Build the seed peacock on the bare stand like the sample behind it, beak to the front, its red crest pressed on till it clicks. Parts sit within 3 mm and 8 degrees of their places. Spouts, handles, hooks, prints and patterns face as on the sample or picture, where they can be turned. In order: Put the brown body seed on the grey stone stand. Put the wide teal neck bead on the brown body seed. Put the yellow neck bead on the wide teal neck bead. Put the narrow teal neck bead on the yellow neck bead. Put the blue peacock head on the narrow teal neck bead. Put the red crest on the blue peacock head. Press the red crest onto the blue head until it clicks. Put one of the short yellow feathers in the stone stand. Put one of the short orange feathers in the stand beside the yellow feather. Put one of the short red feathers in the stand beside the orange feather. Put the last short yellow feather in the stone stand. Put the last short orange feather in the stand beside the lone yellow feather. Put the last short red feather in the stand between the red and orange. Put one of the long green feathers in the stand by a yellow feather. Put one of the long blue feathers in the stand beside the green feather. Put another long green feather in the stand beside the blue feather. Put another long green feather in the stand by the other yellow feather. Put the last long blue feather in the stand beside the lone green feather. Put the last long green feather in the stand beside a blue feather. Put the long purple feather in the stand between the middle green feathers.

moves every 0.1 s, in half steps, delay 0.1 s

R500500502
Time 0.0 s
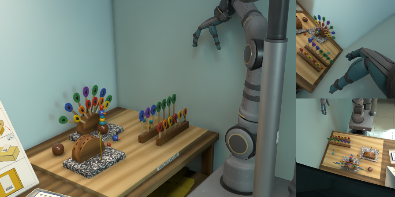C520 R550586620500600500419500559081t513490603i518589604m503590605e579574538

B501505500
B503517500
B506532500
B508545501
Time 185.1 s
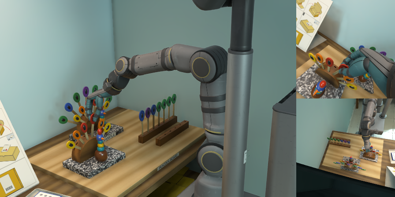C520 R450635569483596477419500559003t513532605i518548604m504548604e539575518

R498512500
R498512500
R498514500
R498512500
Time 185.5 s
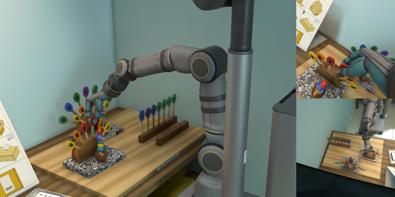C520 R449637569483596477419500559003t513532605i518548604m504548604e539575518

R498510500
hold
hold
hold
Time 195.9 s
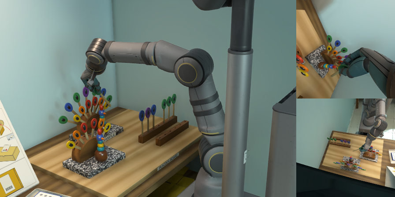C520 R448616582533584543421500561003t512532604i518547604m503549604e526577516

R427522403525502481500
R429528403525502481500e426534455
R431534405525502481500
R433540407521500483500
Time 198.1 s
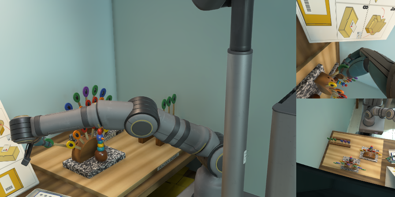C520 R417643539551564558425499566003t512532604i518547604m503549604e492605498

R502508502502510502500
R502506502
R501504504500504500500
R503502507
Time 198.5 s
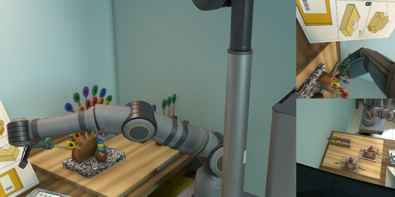C520 R417645539553564556429498570003t512532604i518547604m503549604e491607498

R503502507
R503500507
R503500505
R503500505
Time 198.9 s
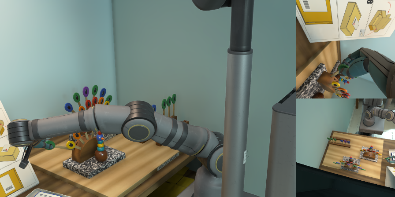C520 R418645540553564556429498570003t512532604i518547604m503549604e491607498

R503502505
R503502507
R503502507
R505502507
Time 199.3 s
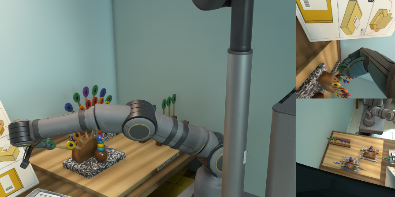C520 R418646540553564556429498570003t512532604i518547604m503549604e491606498

R507504509
R506504511
R505504511
R505506511
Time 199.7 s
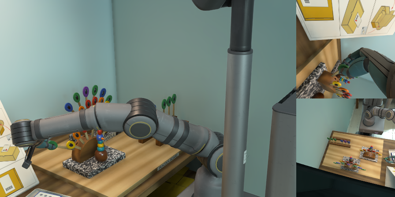C520 R419647542553564556429498570003t512532604i518547604m503549604e492605499

R506506511
R506504511
R507504509
hold
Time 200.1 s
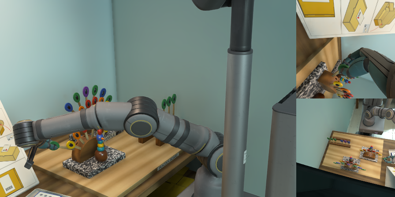C520 R420648543553564556429498570003t512532604i518547604m503549604e493604499

hold
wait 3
R503498505
hold
hold
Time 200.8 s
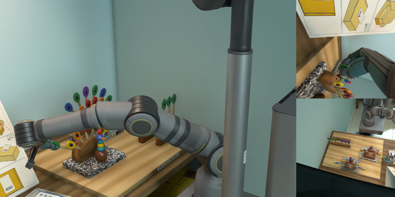C520 R420648544553564556429498570003t512532604i518547604m503549604e493603499

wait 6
Rt500505499i500497499m500497499
R500500502t500502500i500499500m500499500
R500498502t500499500i500501500m500501500
Ri500502500
Rt500498500i500502500m500502500
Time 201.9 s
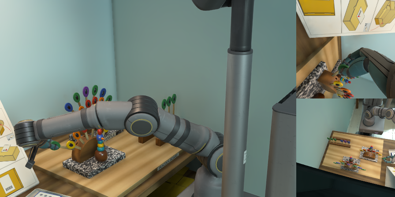C520 R420648544553564556429498570006t512531605i518548604m503550604e493603499

Rt500498500i500503500m500503500
Rt500493499i500506500m500507500
Rt500487500i500512501m500512501
Rt500483500i500517501m500516501
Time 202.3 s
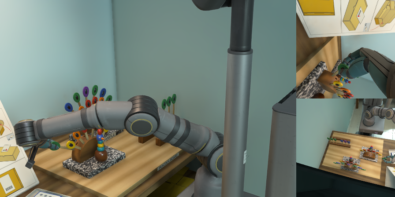C520 R420647544553564556429498570018t512525604i518555605m503557604e493603499

Rt500485500i499514501m500513501
Rm500507500
Rm500502500
hold
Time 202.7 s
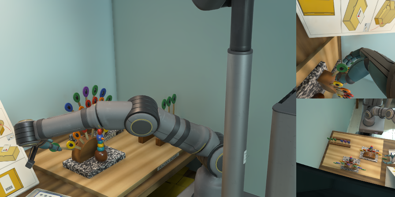C520 R420647544553564556429498570045t512511605i518568606m503569605e493603499

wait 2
R500500500
R500498500
hold
R500498500
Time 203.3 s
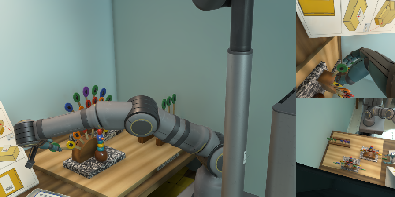C520 R420647544553564556429498570046t512510604i517569606m503569605e493604499

R498496498
R495492495
R490484488
R484476484
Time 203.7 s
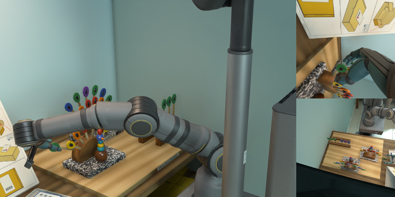C520 R419646542553564556429498570046t512510604i517569606m503569605e492605499

R486466486497500504500
R495458495495498505500
R514450518488498510500
R535446539484496514500
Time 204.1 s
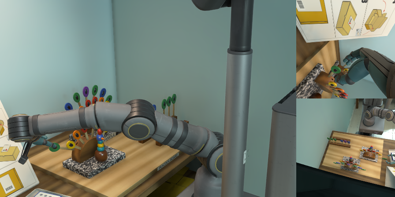C520 R418639541550567554428498569046t512510604i517569606m503569605e493603500

R556444563477494519500
R570446577475494523500
R578454588472494524500
R580464592470494524500
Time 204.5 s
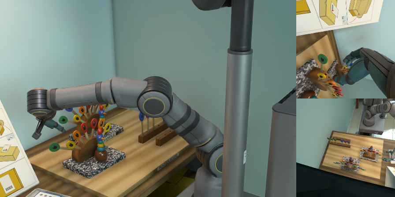C520 R429630554538581545426498567046t512510604i517569606m503569605e510585506

R581474595470494524500
R583482597470494524500
R585492597471494522500
R587498595471494522500
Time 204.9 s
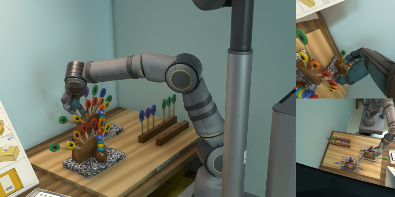C520 R442627568525592531423499564046t512510604i517569606m503569605e528577514

R590506592471494522500
R592510588471494522500
R595516582471494520500
R598518577473494518500
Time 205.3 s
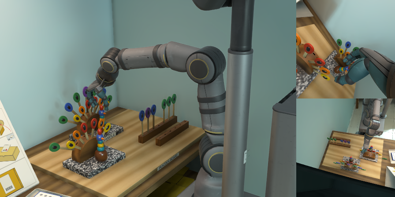C520 R458628584510598514421500561046t512510604i517569606m503569605e540574518

R603518569478496515500
R604518562484496512500
R598516551491498507500
R585516539495498503500
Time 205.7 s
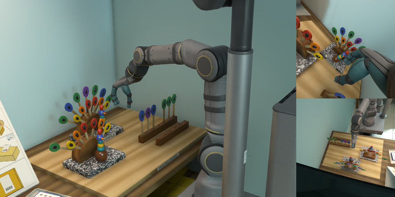C520 R480632597500600501419499559046t512510604i517569606m503569605e545574519

R565512526
R544506516
R521504509
R507502505
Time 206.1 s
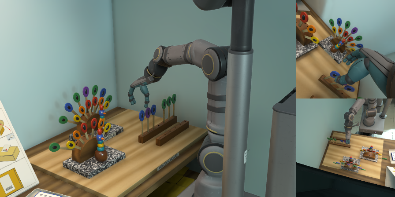C520 R489634600499600500419499559046t512510604i517569606m503569605e547574518

hold
hold
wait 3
R498500500
hold
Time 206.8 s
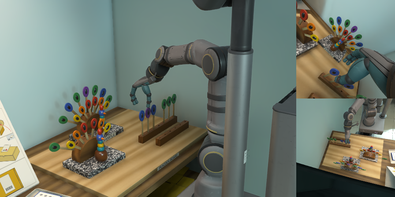C520 R489634600500600500419500559046t512510604i517569606m503569605e547574519

hold
hold
R500506502t500504500i500497500m500498500
R500514502t500509500i500492500m500492500
R500526502t500513500i500488500m500488500
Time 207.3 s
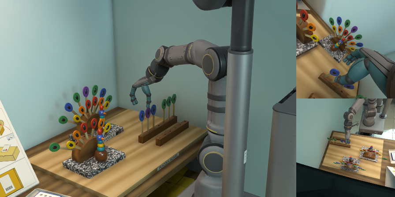C520 R489635600500600500419500559043t512512605i517567606m503568605e547574519

R500536502t500507500i500492500m500491500
R500542502t501504499i500497499m500499500
R500542502t501500500i500497500m500499500
R500536500i500498500
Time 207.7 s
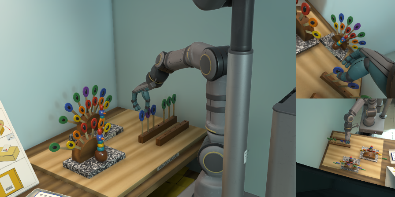C520 R489641601500600500419500559025t513521604i517558605m503559605e544574520

R500524500t500504499i500495499m500497499
Rt500501500i500498500m500498500
R500504502t500502500m500499500
Rt500504499i500497499m500499500
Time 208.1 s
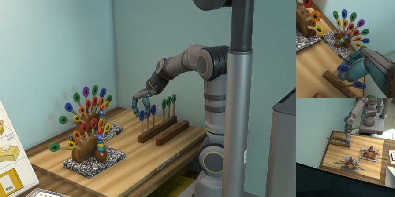C520 R489645600500600500419500559021t513523604i517554605m503557605e543574520

Rt499500500i501500500m500500501
Rt500504499i500498499m500499500
Rt500502501i501497500m500497501
Rt499503501i500498500m500496499
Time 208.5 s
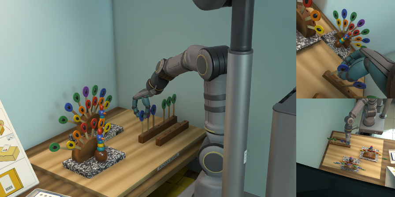C520 R489645601500600500419500559015t513526604i518552605m503555606e543574520

Rt499503501i500498500m500496499
Rt500504500i500497500m500495498
Rt501506500m500496499
Rt501506499i500497499m500496499
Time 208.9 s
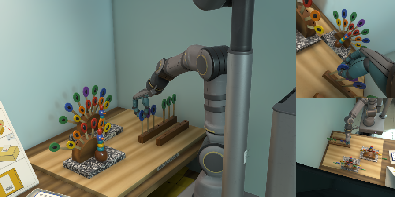C520 R489645601500600500419500559008t513529605i518549605m503550604e543574520

Rt501507499i500496499m500496499
Rt501509498i500496499m500496499
Rm500496499
Rt500509497
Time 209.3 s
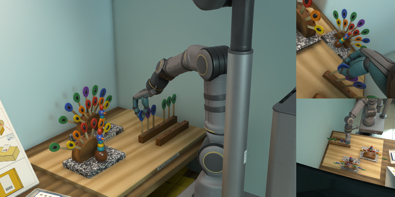C520 R489645601500600500419500559004t513532605i519549605m503548604e543574520

Rt500510497
hold
Rt499511496
hold
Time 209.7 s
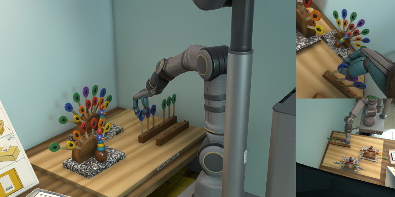C520 R489645601500600500419500559003t513533605i519549605m503549604e543574520

hold
R500494502
R500488502
R500476500
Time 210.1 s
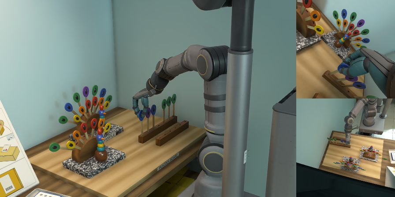C520 R489645601500600500419500559003t513533604i519549605m503549604e544574520

R500466500
R498454500
R494448499500500498500
R479448493503500496500
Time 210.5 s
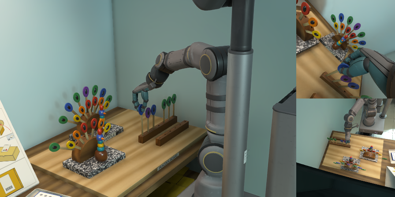C520 R489637600500600500419500559003t513534604i519549605m503549604e546574519

R460450486507502493500
R433454474514502490500
R414460465518502486500
R399462455522500485500
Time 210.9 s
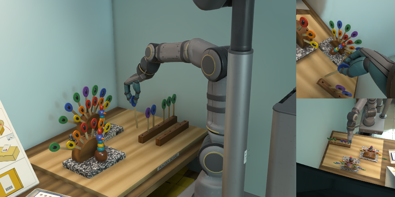C520 R479628597506600507420501560003t513534604i519549605m503549604e546574518

R394464450524500485500
R391464444525502483500
R393466440525502483500
R396468434525502483500
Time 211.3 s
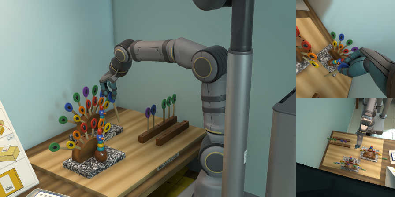C520 R457621586519595524420500560003t513534604i519549605m503549604e537575518

R399472431523502483500
R402478425523502483500e418520482
R404486421525502483500
R409496416525500483500
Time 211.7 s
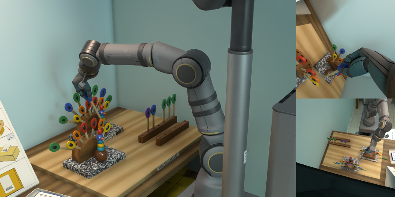C520 R441617574528589536421500561003t513534604i519549605m503549604e523578515

R416510413523502483500
R424528410520502485500
R432542409518500486500
R447550420514500490500
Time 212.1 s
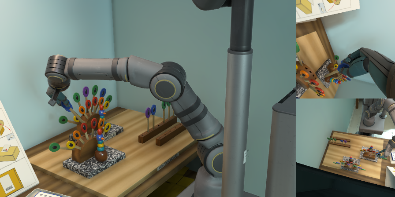C520 R425622556538579548422500562003t513534604i519549605m503549604e508586509

R459550433509500493500
R475542452
R486530470
R496516485
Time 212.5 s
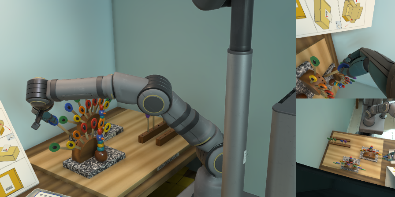C520 R420629547540576551422500562003t513534604i519549605m503549604e502592505

hold
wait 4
R501498504
hold
hold
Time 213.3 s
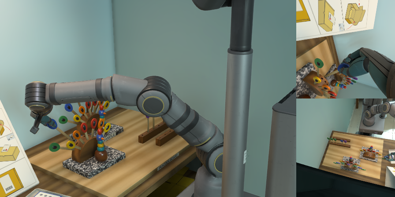C520 R420629547540577550422500562003t513534604i519549605m503549604e502592505

hold
R502500502
R506502501502498500500
R508506501502496500500
R512508500502496502500
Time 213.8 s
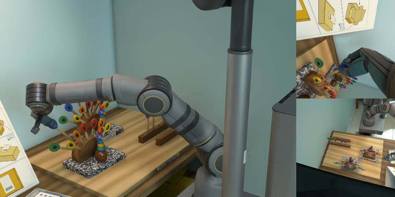C520 R421630547539576551421499561003t513534604i519549605m503549604e503591504

R512508500502496502500
R512508500504496503500
R512508502504494501500
R512508502504494501500
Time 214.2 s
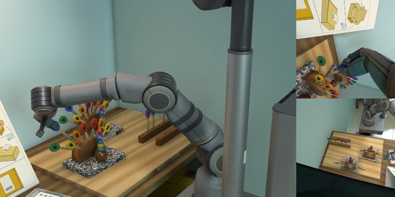C520 R422632546537576554419497559003t513534604i519549605m503549604e506588504

R510506501
R508506503
hold
R503504505
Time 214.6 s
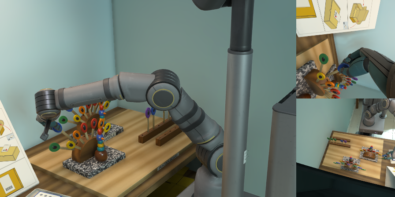C520 R424633547536575556418496557003t513534604i519549605m503549604e508587503

R503504507500498500500
hold
R501502506
R501502504
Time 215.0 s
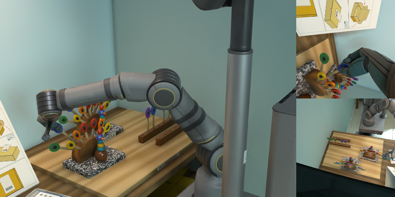C520 R424633547535575556418496557003t513534604i519549605m503549604e508587504

R501502504
R503502505
R503504507
R505506507
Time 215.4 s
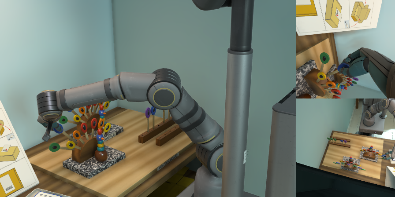C520 R424634548535575556418496557003t513534604i519549605m503549604e508587504

R505508507
R505508507
R503508508
R505508511
